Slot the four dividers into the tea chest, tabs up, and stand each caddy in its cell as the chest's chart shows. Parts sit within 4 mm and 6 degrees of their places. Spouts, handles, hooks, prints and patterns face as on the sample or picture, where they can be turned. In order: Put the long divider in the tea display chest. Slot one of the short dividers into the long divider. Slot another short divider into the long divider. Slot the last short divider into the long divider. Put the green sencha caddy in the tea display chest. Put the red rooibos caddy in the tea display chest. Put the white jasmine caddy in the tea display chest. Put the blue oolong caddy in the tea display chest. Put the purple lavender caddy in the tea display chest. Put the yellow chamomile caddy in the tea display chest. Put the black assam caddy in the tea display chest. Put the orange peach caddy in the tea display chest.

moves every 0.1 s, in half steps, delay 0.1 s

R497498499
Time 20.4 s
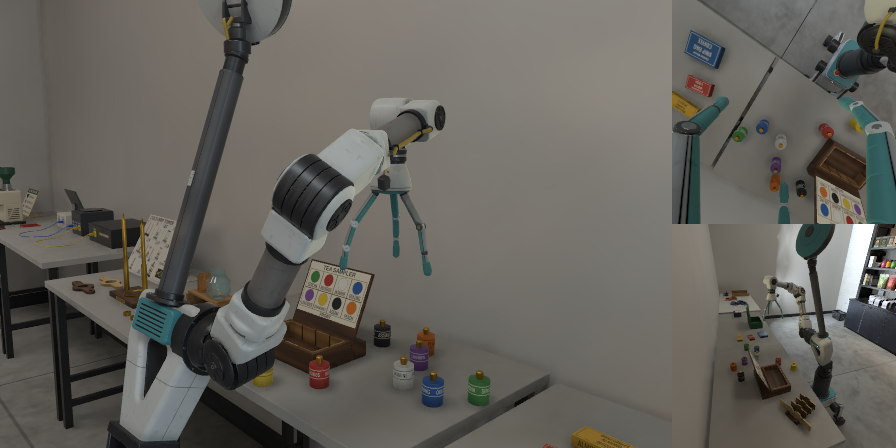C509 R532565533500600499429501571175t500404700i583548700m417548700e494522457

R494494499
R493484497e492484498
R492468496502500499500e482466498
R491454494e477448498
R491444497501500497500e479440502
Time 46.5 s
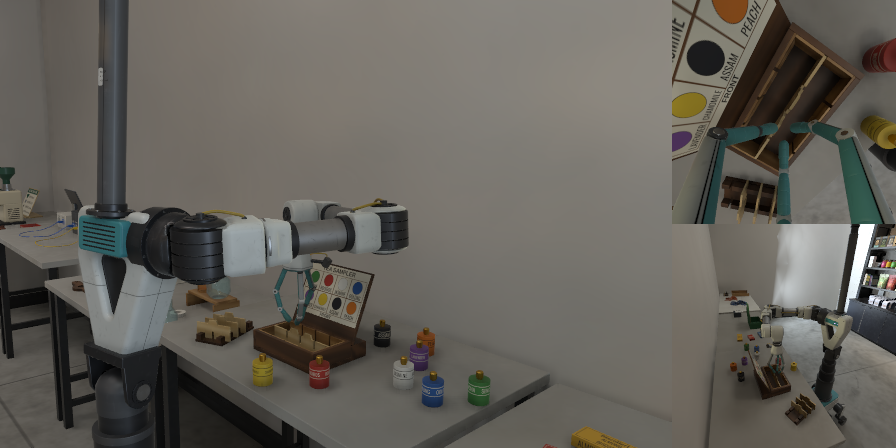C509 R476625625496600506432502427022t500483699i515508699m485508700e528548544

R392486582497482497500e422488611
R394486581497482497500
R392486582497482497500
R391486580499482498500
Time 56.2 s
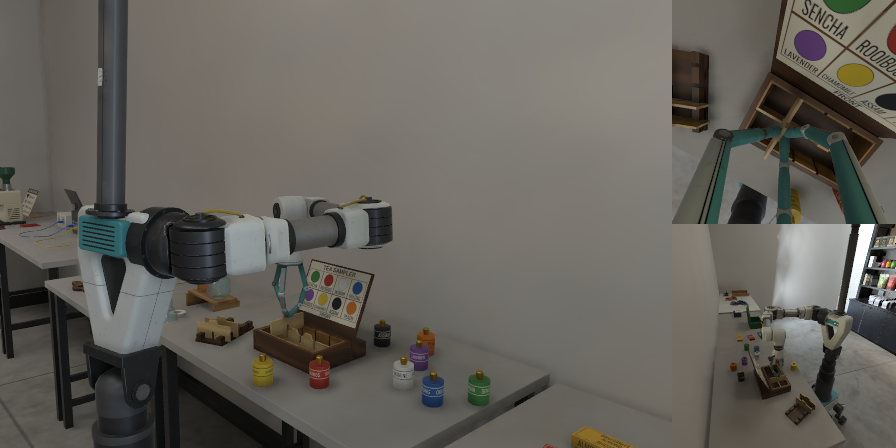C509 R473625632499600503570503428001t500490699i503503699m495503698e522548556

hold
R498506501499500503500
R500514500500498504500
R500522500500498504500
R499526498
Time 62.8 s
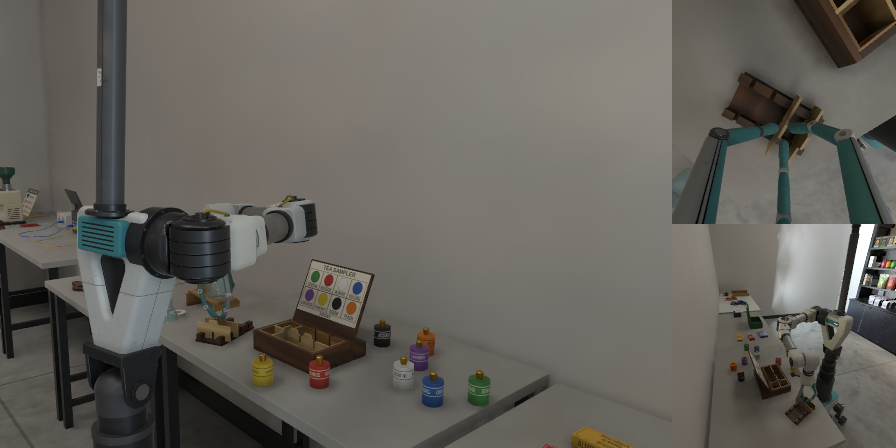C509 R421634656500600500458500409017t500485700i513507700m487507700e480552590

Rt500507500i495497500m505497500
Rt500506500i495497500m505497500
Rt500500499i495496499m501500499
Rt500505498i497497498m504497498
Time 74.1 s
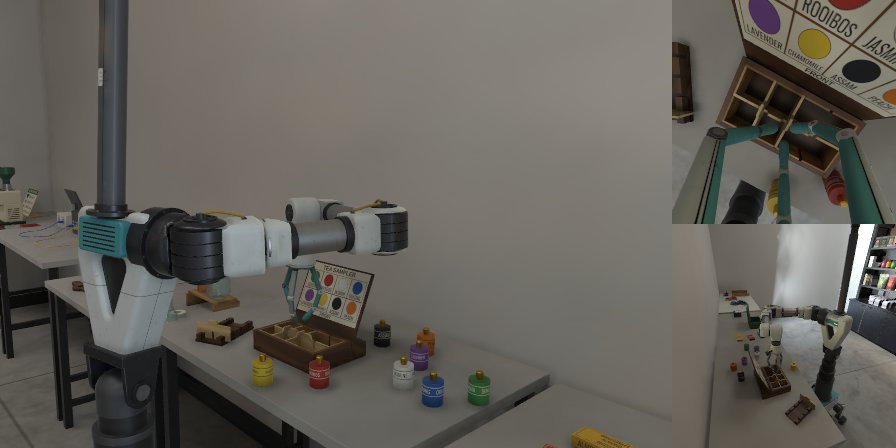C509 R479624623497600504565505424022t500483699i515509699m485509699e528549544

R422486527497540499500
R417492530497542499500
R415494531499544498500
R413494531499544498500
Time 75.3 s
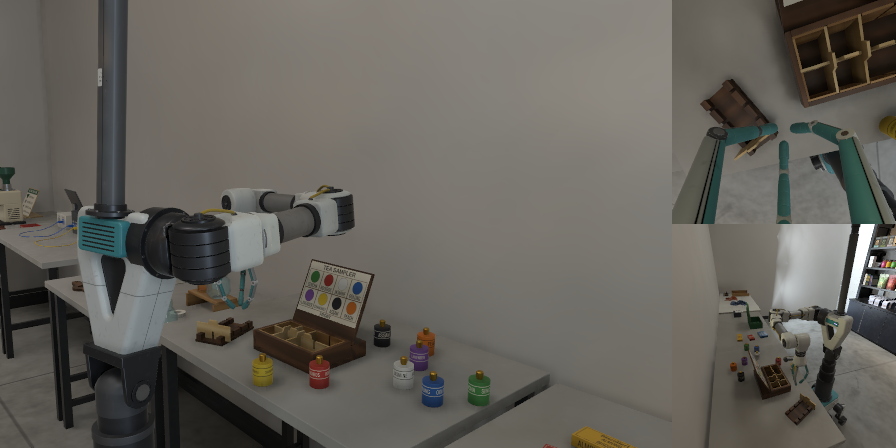C509 R436621640500600501491501400022t500483699i515509699m485509699e501545577

R419500529498542501500
R422504527500542500500
R434514524500534500500
R449524518500524500500
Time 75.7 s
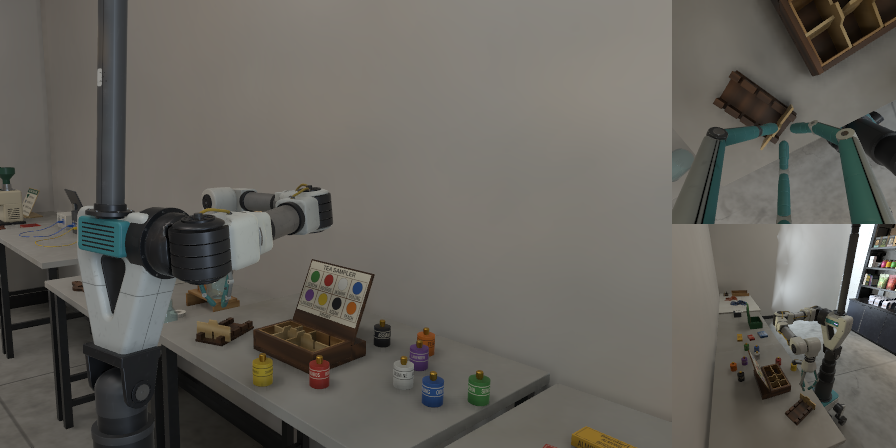C509 R421621645500600500466500406022t500483699i515509699m485509699e489545585

R470534511
R486536504500506500500
R496524500
R497510499
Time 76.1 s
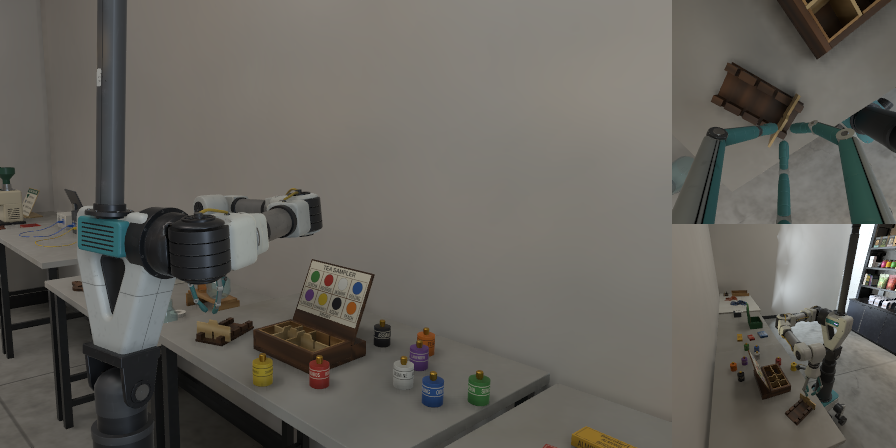C509 R416627647500600500458500409022t500483699i515509699m485509699e483548588

hold
hold
hold
R498510496
R500522496502498499500
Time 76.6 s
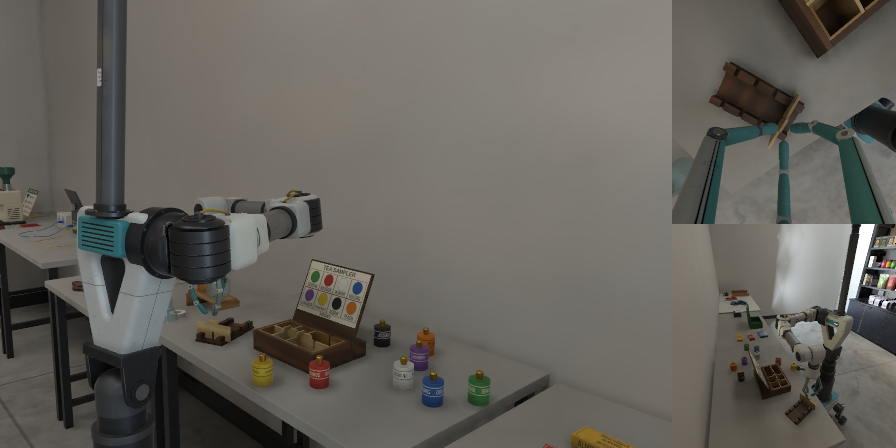C509 R416628647500600500458500409022t500483699i515509699m485509699e483549589

R500532496
R499532498t500502500i498499500m502499500
R499526498t500504500i496498500m504498500
R498518501t500504500
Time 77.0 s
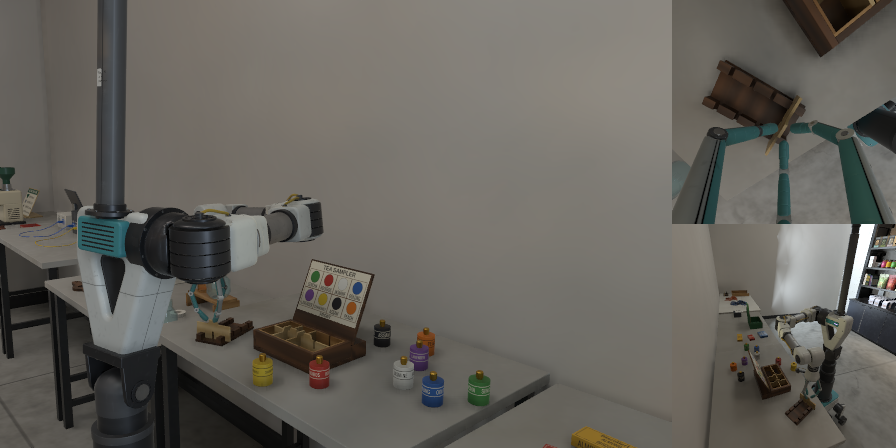C509 R417634647500600500459500409020t500484699i514508699m486508699e483551588

R498510501t500504500i496497500m504498500
Rt500504500i496497500m504498500
Rt500504500
Rt500504500i496498500m504498500
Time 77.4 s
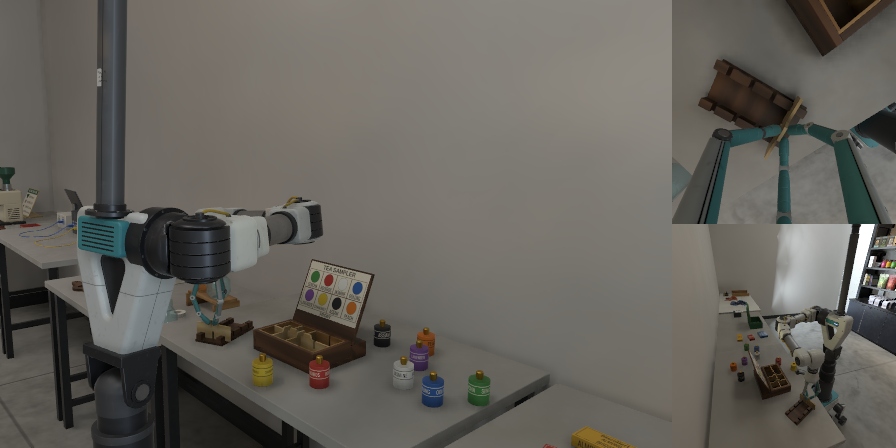C509 R417636647500600501459500409009t500489699i509505699m491506699e483553588

Rt500499500i501500500m504497500
R497496499t500499500i501500500
R497480499m504497500
R499462498t500502500i499499500m501499500
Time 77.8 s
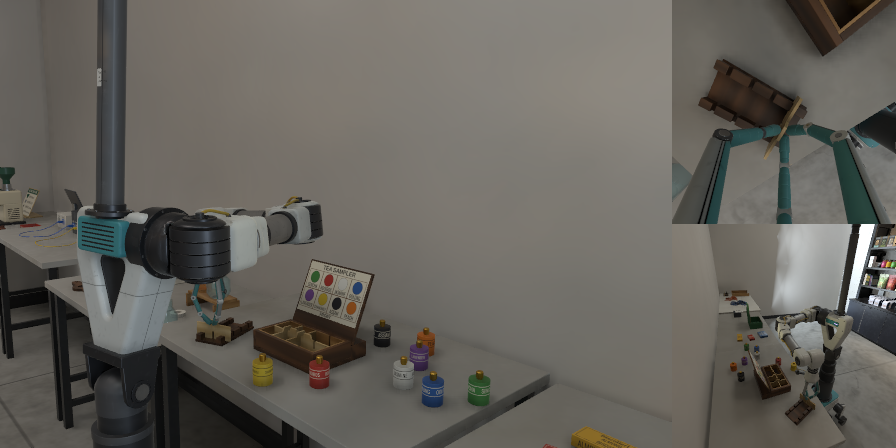C509 R417635647500600501459500409007t500488700i509505700m494504700e483553588

R510446493500496500500t500507498i493496497m506496497
R527442486499490498500t500511496i487492495m511493494
R549448477499478498500t500513495i485491494m514490493
R567454469499468498500i486492494
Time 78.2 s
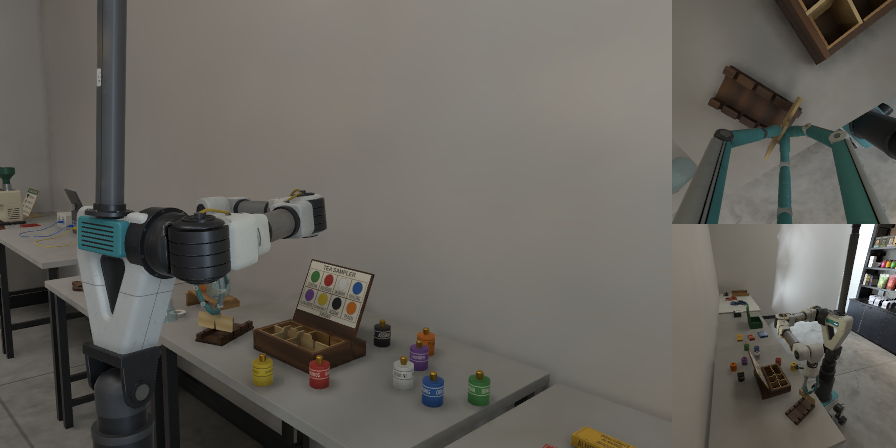C509 R420627646500600501462501407002t500490699i506504699m496504699e485548587

R582460462499460498500i486492494m514491494
R587464460499458498500
R591470458498456496500
R592476456498456496500m514491493
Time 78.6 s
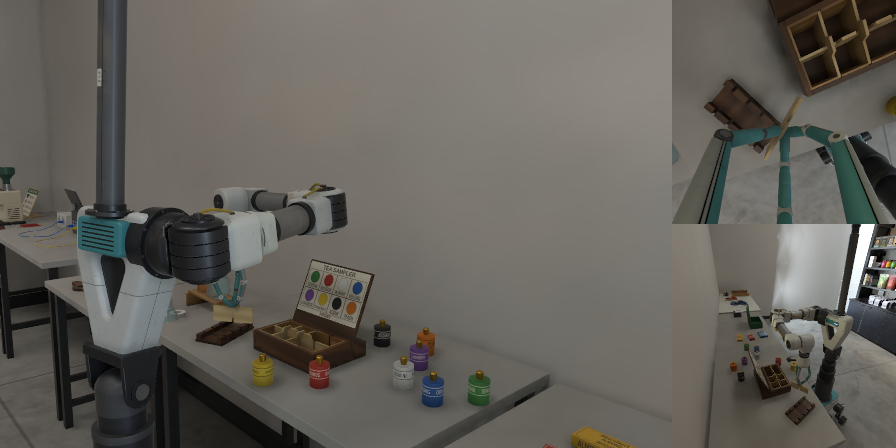C509 R435620639501600501486501401001t500490699i505504699m496504699e498544580

R592482456498456496500e568488440
R594486455498456496500e569490433
R594488455498456496500e565490430
R594488455499458498500
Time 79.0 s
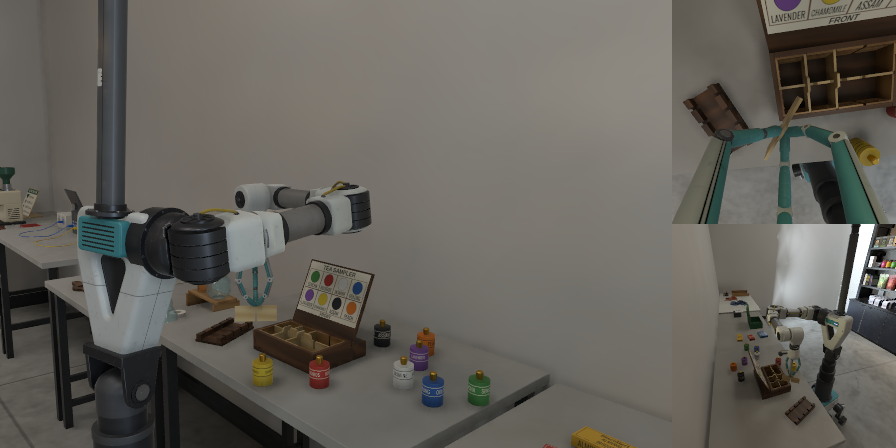C509 R452617631503600501514501401001t500490699i505504699m496504699e511542568

R594488455499458498500
R593490453499456498500
R593490453498456496500
R591492454498456496500
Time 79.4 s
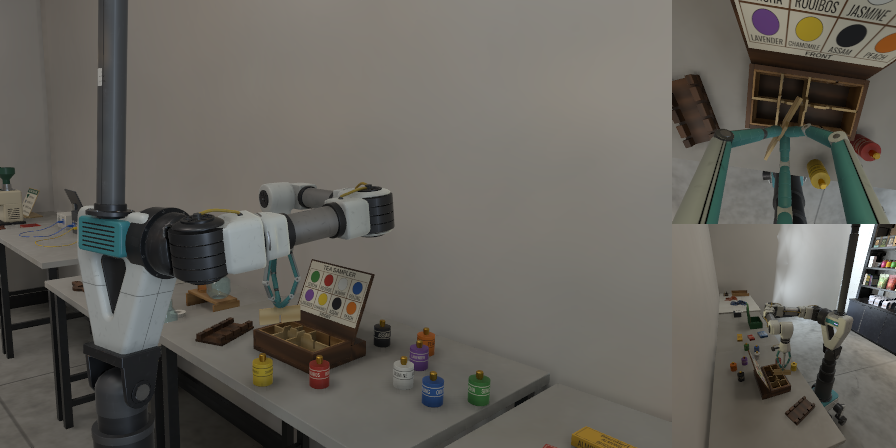C509 R470615623503600502540501408001t500490699i505504699m496504699e522541554

R588494457500458496500
R583500460501460497500
R570508465501466497500
R554518474499476498500
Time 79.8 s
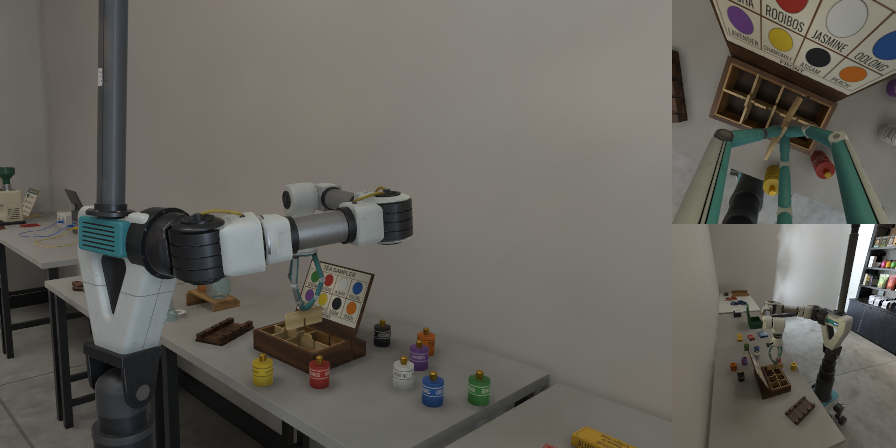C509 R487615615505600504562500422001t500490699i505504699m496504699e530542540

R530528485499486498500
R512534493
R499524498
hold
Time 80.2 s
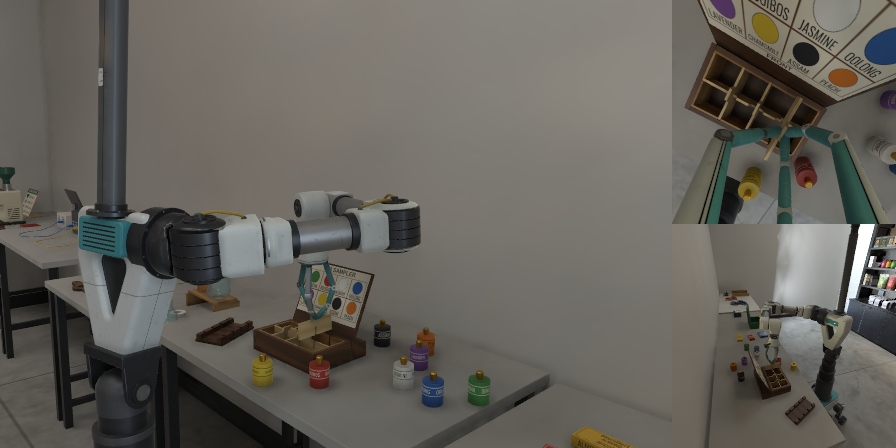C509 R493620612505600504569499428001t500490699i505504699m496504699e533545533

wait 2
R497498499
hold
R497498499504500500500
R497498499509500500500
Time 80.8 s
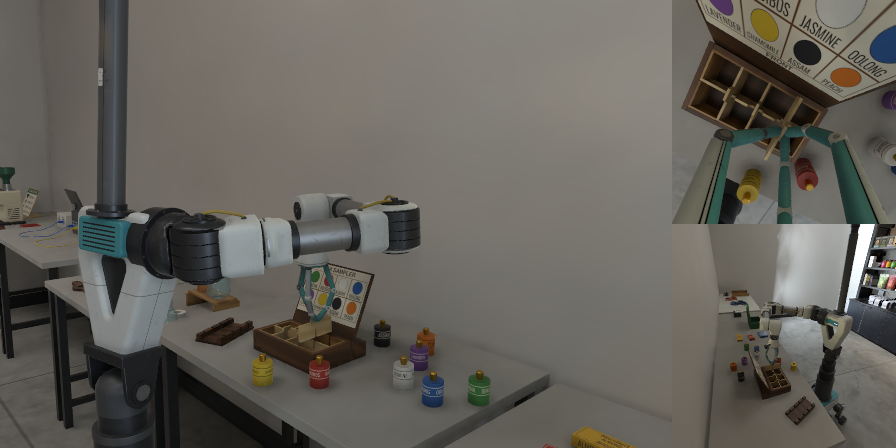C509 R492621612505600504569499427001t500490699i505504699m496504699e533546533

R497500497511500500500
R497504497510500498500
R495506498507500495500
R492508497507500495500
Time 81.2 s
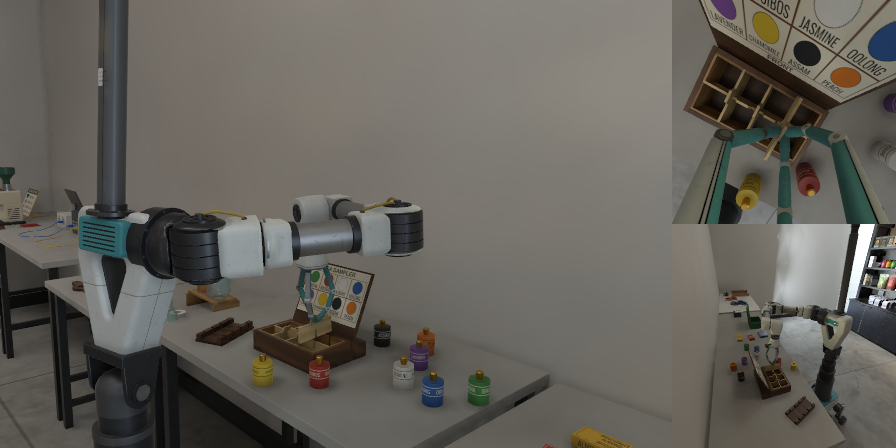C509 R492622612506599510569503428001t500490699i505504699m496504699e534546530

R494506496505500496500
R498504495
R501500493
R503498492
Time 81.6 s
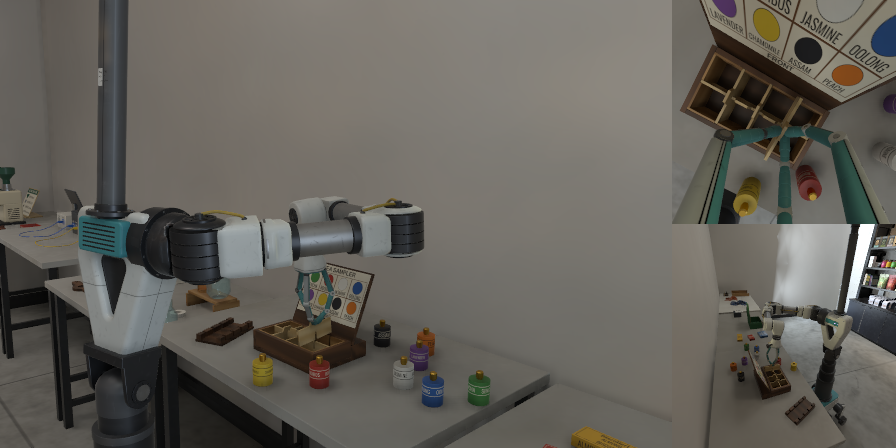C509 R492623612508599512569504428001t500490699i505504699m496504699e535547529

hold
R496496500
R491498504
R490498507498500501500e497494508
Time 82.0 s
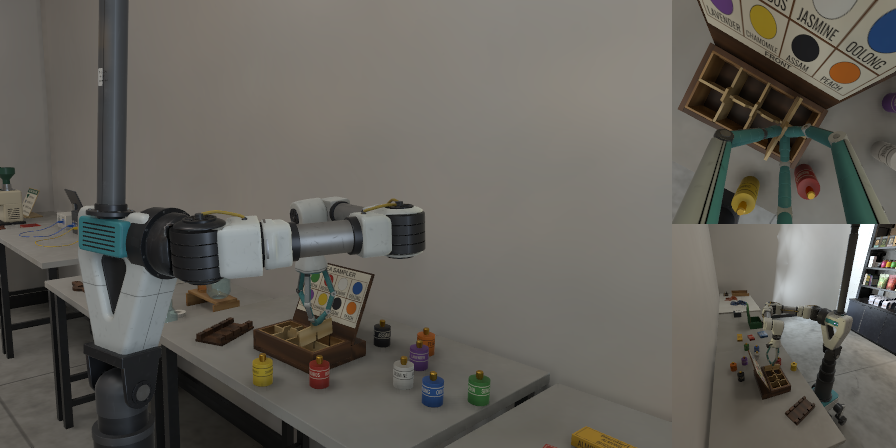C509 R493623611508599512569504428001t500490699i505504699m496504699e535547528

R493498503
R497498499
R501498493
R502498490
